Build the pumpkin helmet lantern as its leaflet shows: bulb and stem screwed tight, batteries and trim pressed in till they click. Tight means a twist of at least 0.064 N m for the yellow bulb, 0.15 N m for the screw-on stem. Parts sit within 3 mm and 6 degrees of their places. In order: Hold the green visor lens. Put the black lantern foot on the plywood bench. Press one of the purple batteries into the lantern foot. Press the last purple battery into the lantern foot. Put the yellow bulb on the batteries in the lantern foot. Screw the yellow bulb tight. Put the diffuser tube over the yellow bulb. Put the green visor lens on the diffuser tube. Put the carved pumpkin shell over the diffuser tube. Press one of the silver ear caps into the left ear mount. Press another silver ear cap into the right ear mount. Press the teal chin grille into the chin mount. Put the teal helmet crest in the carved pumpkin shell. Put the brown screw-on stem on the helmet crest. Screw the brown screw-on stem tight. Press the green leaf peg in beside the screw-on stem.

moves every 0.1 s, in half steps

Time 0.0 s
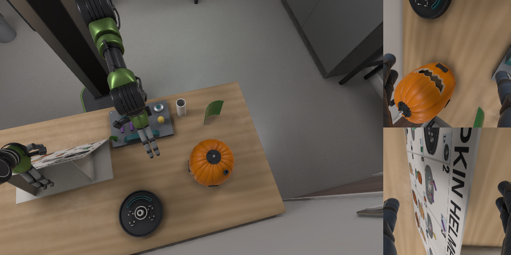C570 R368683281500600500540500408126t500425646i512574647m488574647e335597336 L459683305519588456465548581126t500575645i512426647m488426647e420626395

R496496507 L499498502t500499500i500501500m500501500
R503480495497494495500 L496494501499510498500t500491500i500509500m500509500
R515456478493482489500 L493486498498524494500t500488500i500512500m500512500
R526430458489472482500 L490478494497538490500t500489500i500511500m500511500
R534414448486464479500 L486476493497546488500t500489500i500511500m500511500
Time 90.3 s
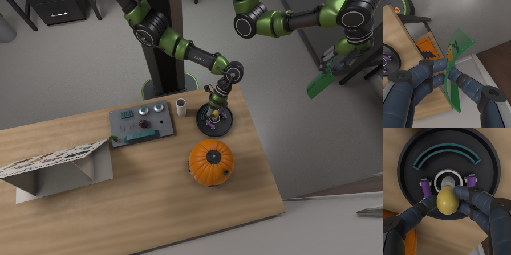C570 R525721350503600492579502561021t500480645i512517646m488519647e459647400 L619656363495600501596505471000t500507645i512492646m488493646e553651415

R496496501503660489500
R497496503503658489500
R497496503505660488500
R497496503505660488500
R499496502507660486500t500511496i500491497m500487495
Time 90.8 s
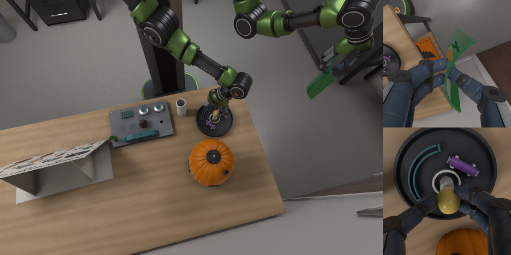C570 R526721350502600491593495464021t500481644i512517647m488520647e469635389 L619656363495600501596505471000t500507645i512492646m488493646e553651415

R499496502507660486500
R499496502506660484500
R498496501504660484500
R499496502504660484500
R499496502504660483500
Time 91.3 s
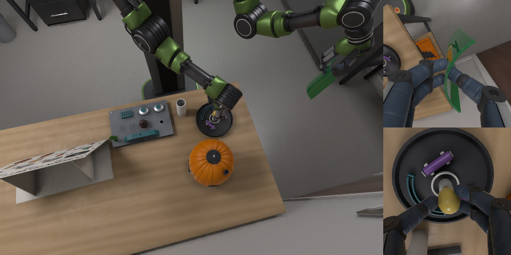C570 R526721350501599490516490402020t500481644i512518647m488520647e461640386 L619656363495600501596505471000t500507645i512492646m488493646e553651415

R499496502506660482500
R499496502506660482500t500509498i500490496
R499496502506660482500 Lt500493497m500508496
R499496504503660481500
R499496504501662481500
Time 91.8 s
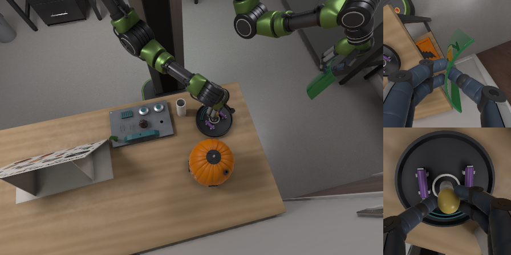C570 R526721349500600491423494436021t500480645i512517647m488519647e445653394 L619656363495600501596505471000t500507645i512492646m488493646e553651415

R499496504501660481500
R501496504501656481500
R501496504501648481500
R503496503500622484500
R505496503498580486500
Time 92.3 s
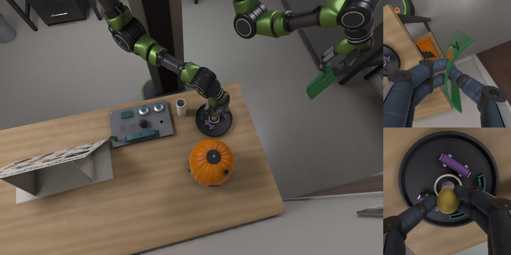C570 R525721349500600492403502525021t500480645i512517646m488518646e436659404 L619656363495600501596505471000t500507645i512492646m488493646e553651415

hold
hold
hold
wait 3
R502496501499502498500t500506498i500496498m500494498
R502496501498498499500t500499500i500499500m500499500
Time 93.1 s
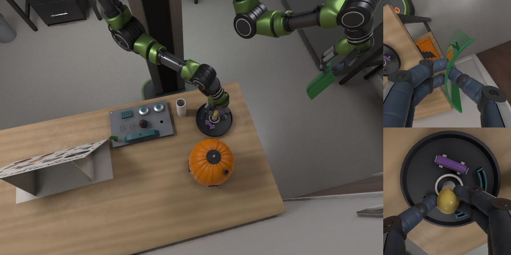C570 R526721349501600492407504536021t500479645i512517646m488519646e435659406 L619656363495600501596505471000t500507645i512492646m488493646e553651415

R503496503498476501500t500498500i500501500m500501500
R503496503497446503500t500497500i500503500m500502500
R501496504498410507500t500497500i500503500m500503500
R501496502498382509500
R501496502498362509500t500499500
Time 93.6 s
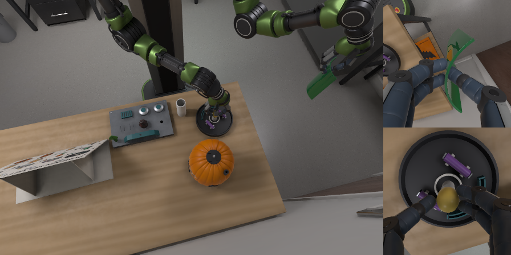C570 R526721350500600491400500502028t500476645i512521647m488522647e436658404 L619656364495600501596505471000t500507645i512492646m488493646e553651415

R501496502498350509500i500502500
R501496502498344509500m500501500
R501496502501342510500i500502500
R499496504501342512500
R499496504501342512500i500501500 Li500508497m500507497
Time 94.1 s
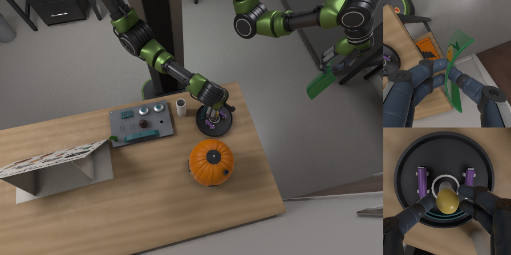C570 R526721349502599490444493417030t500476645i512523647m488523647e447652393 L619656363495600501596505471000t500507645i512492646m488493646e553651415

R497496505500342515500
R495494503500344515500
R495494503500344515500
R493494504500344515500
R495496503498344515500
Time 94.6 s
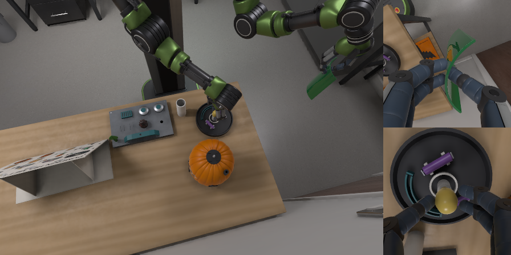C570 R526721350504600491542490410031t500476645i512523647m488523647e462639386 L619656363495600501596505471000t500507645i512493646m488493646e553651415

R493496504496342517500
R495496503496342517500
R494496502496342516500
R494496500496342516500
R494496500496342516500
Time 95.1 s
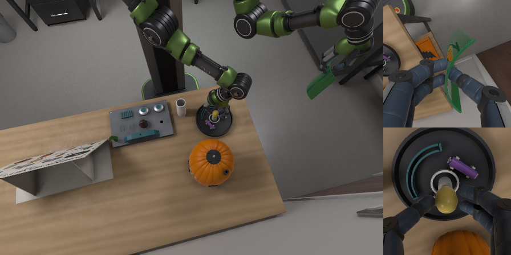C570 R526721350504600493599496489031t500476645i512523647m488523647e469636390 L619656363495600501596505471000t500507645i512493646m488493646e553651415

R496496499494344516500
R496496499493344514500
R496498499493342514500
R496498499493342514500
R498496499493342512500
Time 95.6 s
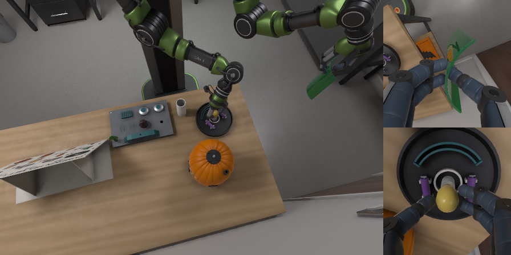C570 R526721349502600494561504579031t500476645i512523647m488523647e458648401 L619656363495600501596505471000t500507645i512493646m488493646e553651415

R498496499493342512500
R498496501492342510500
R498496501494342510500
R500496500494348510500
R502496499494354508500
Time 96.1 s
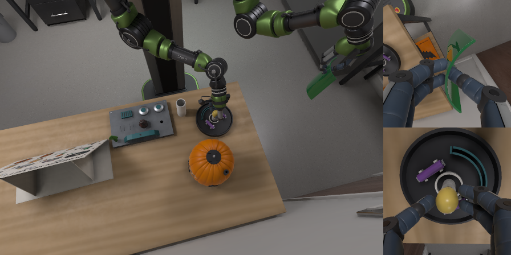C570 R525721350499600493464506593031t500476645i512523647m488523647e441657407 L619656363495600501596505471000t500507645i512493646m488493646e553651415

R503496497495384503500
R503496497496424499500
hold
hold
Lt500492497i500507497m500506498
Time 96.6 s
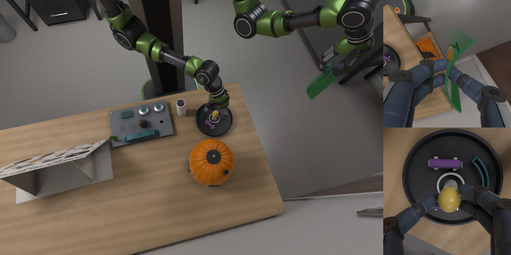C570 R526721349501600491423507563031t500476645i512523647m488523647e436659407 L619656363495600501596505471000t500507645i512493646m488493646e553651415

hold
hold
R496498501
hold
R496498501500504500500t500505500i500495500m500495500
R498498501499518498500
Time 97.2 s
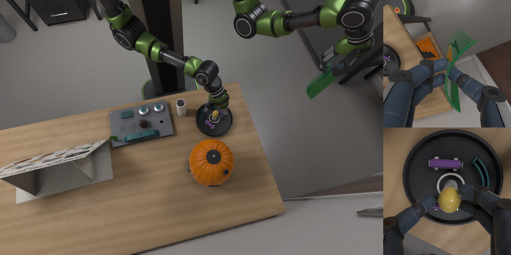C570 R526721349502600491423507563030t500476645i512523647m488523647e436659407 L619656363495600501596505471000t500507646i512493646m488493646e553651415

R497498503501538498500t500505500i500495500m500495500
R497498503500572494500t500505500i500499500m500500499
R496500501502602491500t500503499i500497499m500496499
R498500501501626489500t500508497i500494498m500493498
R496500501501640489500t500513495i500490497m500489497
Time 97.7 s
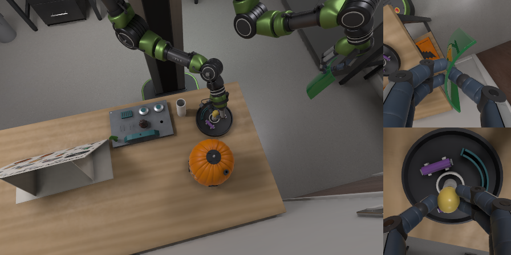C570 R525721349501600493458507591023t500480646i512519647m488520647e440658407 L619656363495600501596505471000t500507646i512493646m488493646e553651415

R498498501501646487500t500513495i500490497
R496498501499650488500t500513495
R496498501499650488500
R496498501501650489500
R499496502501650489500
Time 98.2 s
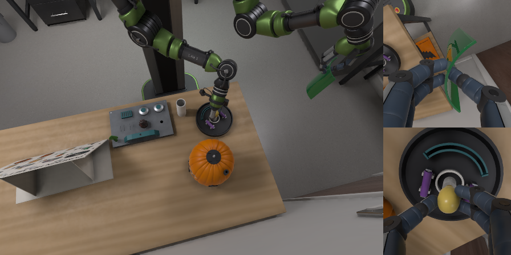C570 R525721349503600492551505586021t500481645i512518646m488519647e454651403 L619656363495600501596505471000t500507646i512493646m488493646e553651415

R499496502503650489500
R499496502504650491500
R499496502503650489500
R499496502503650489500
R499496502505650488500
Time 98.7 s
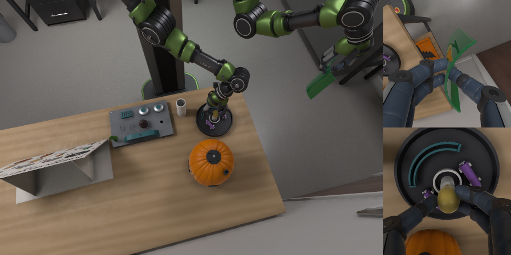C570 R525722350503600491600498507021t500481645i512518646m488519647e468638393 L619656363495600501596505471000t500507646i512493646m488493646e553651415

R499496502505650488500
R499498502505650488500
R499498502505650486500
R501498502505650486500
R500498500504650484500
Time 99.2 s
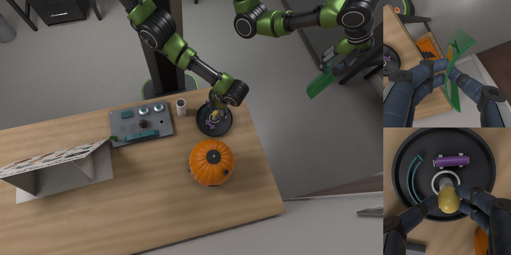C570 R525722350502600490562491422021t500481644i512519647m488520647e466636386 L619656364495600501596505471000t500507646i512493646m488493646e553651415

R500496500504650484500
R500496500504650484500t500511497i500489496m500489496
R500496500504650483500
R498498501504650483500
R498498501504650483500
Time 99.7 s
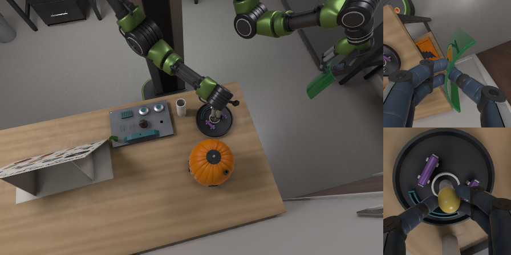C570 R526722350501600490470491405021t500481644i512519647m488520647e452648390 L619656363495600501596505471000t500507646i512493646m488493646e553651415

R498498501504650483500
R498498501502650483500
R496498501502650483500
R496498501502648485500
R496498501502644483500
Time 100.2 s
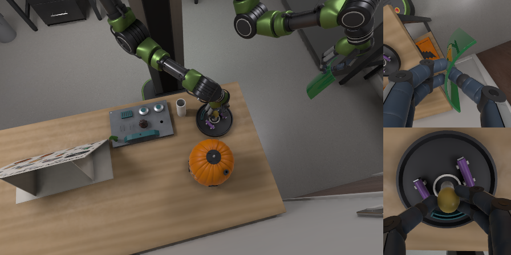C570 R526722349500600491404498471021t500480645i512518647m488519646e439657400 L619656363495600501596505471000t500507646i512493646m488493646e553651415

R499498502500638484500
R501498502498606486500
R501496502497566490500
hold
hold
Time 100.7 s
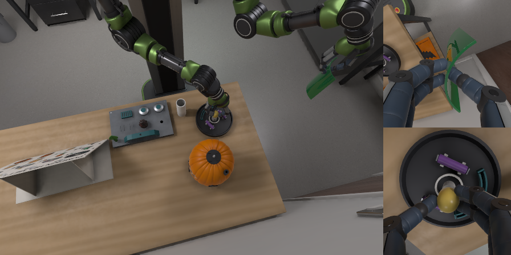C570 R526722349501600492406504535021t500480645i512518647m488519646e435659406 L619656363495600501596505471000t500507646i512493646m488493646e553651415

hold
hold
hold
R501496504499502498500t500511496i500492497m500492498
R501498504499498498500t500505499i500497499m500497499
R499498504498476501500t500499500i500501500m500501500
